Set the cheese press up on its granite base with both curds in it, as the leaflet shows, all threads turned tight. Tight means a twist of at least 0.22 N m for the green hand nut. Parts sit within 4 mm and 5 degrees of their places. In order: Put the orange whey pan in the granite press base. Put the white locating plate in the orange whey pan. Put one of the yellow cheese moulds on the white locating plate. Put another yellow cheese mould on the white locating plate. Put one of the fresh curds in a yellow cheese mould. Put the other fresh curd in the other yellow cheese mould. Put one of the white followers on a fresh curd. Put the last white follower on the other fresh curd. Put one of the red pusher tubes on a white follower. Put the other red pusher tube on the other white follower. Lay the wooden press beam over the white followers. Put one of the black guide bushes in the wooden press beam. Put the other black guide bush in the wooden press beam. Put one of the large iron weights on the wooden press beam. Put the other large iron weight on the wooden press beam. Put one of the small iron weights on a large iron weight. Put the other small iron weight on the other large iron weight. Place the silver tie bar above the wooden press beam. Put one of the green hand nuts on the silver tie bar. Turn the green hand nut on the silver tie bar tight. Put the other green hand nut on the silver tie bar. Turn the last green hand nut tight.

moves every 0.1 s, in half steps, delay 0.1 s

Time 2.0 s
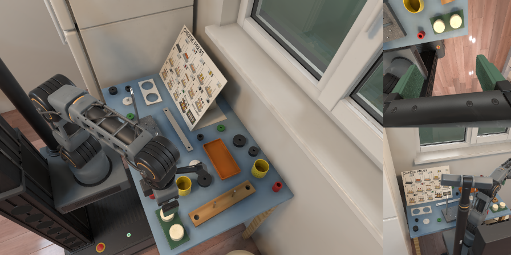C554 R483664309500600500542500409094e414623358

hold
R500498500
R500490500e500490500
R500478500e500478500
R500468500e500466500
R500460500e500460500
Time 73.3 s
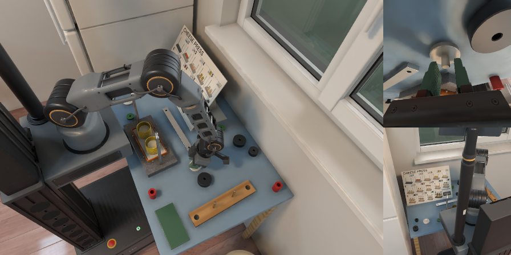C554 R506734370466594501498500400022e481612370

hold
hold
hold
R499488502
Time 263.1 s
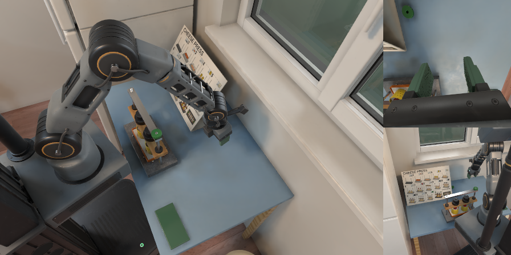C554 R528693376518597513559500420056e459584356

R509518521504462498500
R509518521504462498500
R508518523504462498500
R506518522504462498500
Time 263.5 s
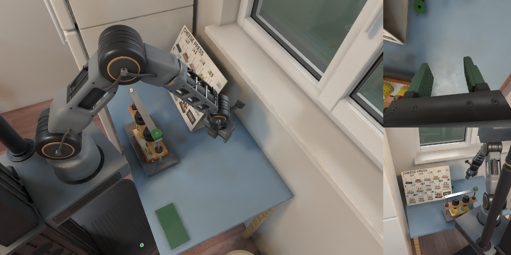C554 R530697382515597521582500442056e464589357

R506518522504462498500
R508520523504462498500
R507520525504462498500
R505520524503462499500
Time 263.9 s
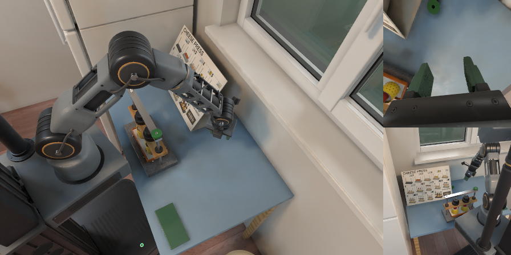C554 R532701386509596527595500468056e469594359

R505520524503462499500
R506520526504462498500
R506522526505462499500
R506524526504462500500
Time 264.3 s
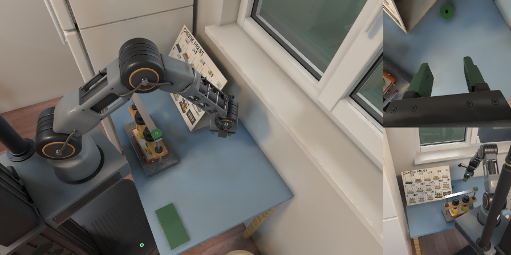C554 R533705391503595531600499492056e472598361

R505524528504464500500
R505526531503468499500
R507530536502474501500
R511544553502484501500
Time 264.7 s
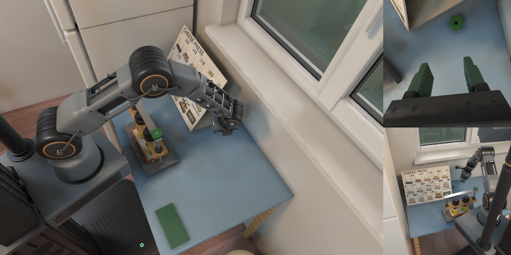C554 R534710397494594533598500519056e476606363

R513558570
R511566578
R509564577
R508552562
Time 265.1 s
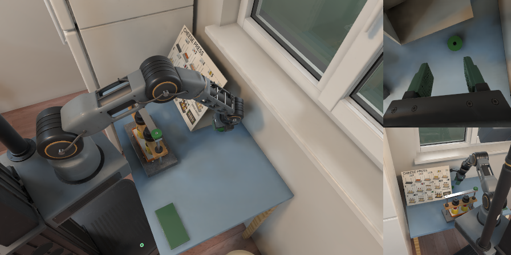C554 R536722411491594533596500526056e480619371

R507536545
R502518524
hold
hold
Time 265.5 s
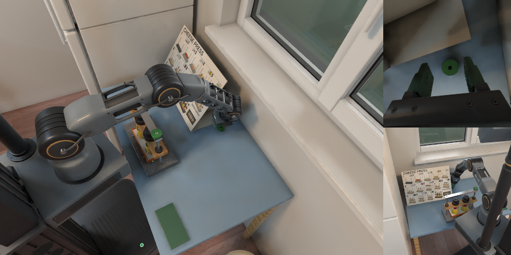C554 R537730421491594533597500526056e481630377

hold
hold
R504518498500502500500
R506536497
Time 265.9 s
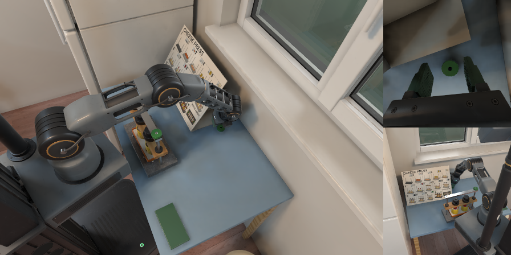C554 R537730421492594533597500526056e481629377

R505540499
R503530499
R498516499
R500506500
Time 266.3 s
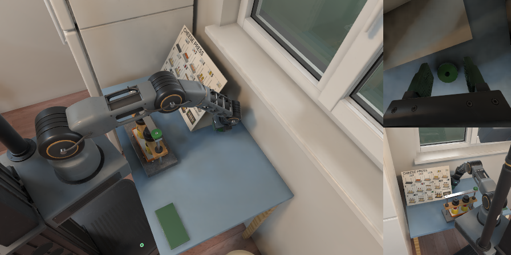C554 R538738420492594533597500525056e482636377

hold
hold
R498500499500500500460
R500500500500500500460
R500500500500500500460
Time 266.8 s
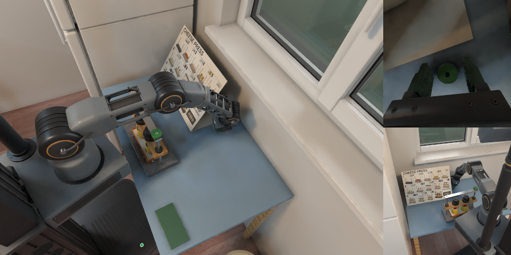C554 R538738420492594533597500525056e482637377

hold
R500500500500500500460
R500498500500500500462
hold
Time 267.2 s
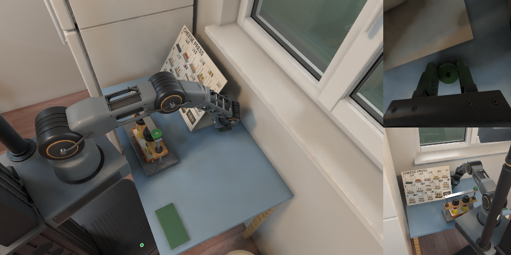C554 R538738420492594533597500525035e482637377

R500500500
R500498500
R499482495
R495462488500496500500
